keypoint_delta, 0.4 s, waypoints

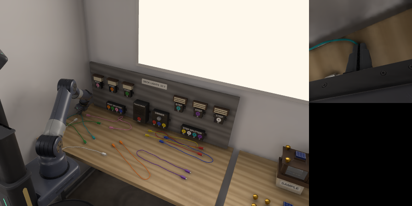R -567 1022 1609, -39 88 26, 55 -1 84, 3. Base. Camera 1037, 2 49 87, 100 -4 0

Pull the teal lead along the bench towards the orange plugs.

R500494499502500505497500497 B500500500
